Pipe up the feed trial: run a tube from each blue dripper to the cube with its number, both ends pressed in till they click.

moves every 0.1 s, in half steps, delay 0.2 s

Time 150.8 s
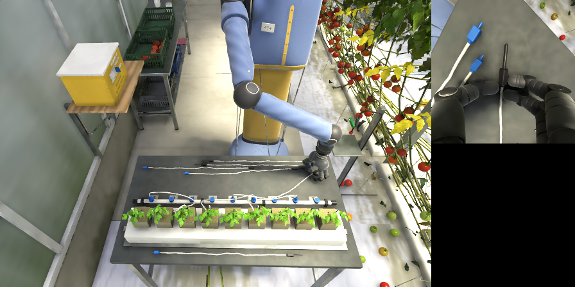C550 R624819461500600499556500417010t500481658i515517659m485510660e527687478

Rm500495501
Rt500501500m500499500
Rt500504499i500498499m500499499
Rt500507498i500496499m500498498
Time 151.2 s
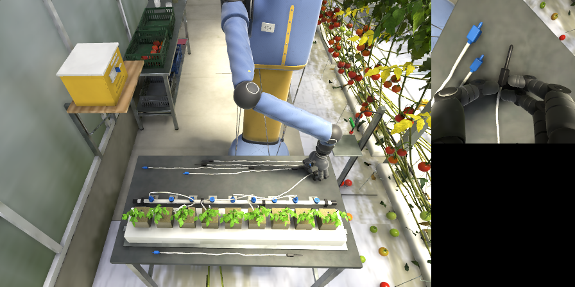C550 R624819461500600499556500417007t500481658i515517660m485505660e527687478

Rt500507497i500495498m500497498
Rt500506498
Ri500495499
hold
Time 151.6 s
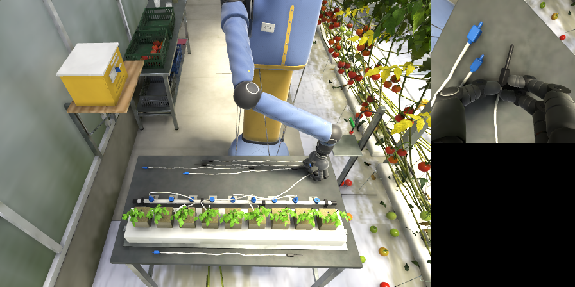C550 R624819461500600500556500417004t500484657i515516659m485505659e527687478

hold
R500488502
R498472502
R496454500
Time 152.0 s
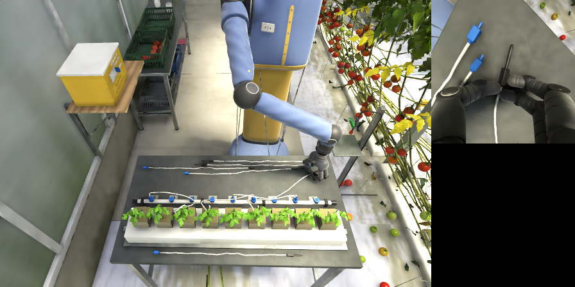C550 R624819461500600500556500417004t500484658i515516659m485505659e527687478

R492444498498498500500t500503499i500497499m500498499
R480432495494492500500i500498500m500498500e473448487
R470424491488486499500t500502499
R463428486482480499500t500503499i500497499
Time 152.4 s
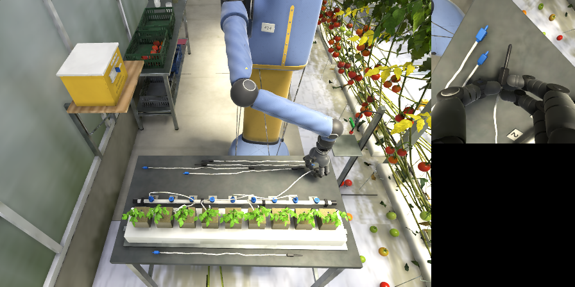C550 R622808460500600498558498418004t500484658i515516660m485505659e524682477

R455434482476476501500m500497499
R451440480474476503500
R451444478476476503500m500498499e448438495
R449448471476474505500
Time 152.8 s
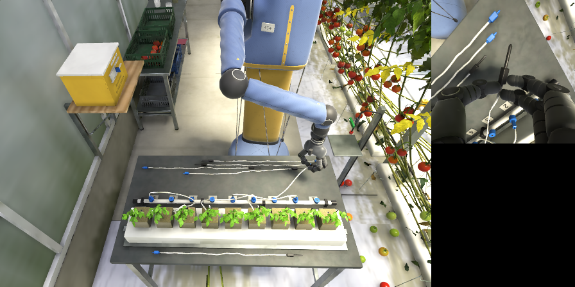C550 R613793456502598482570486430004t500484659i515516660m485505660e513668474

R447452469474474507500
R450454467474476507500
R448456463476478509500
R450458459474478509500
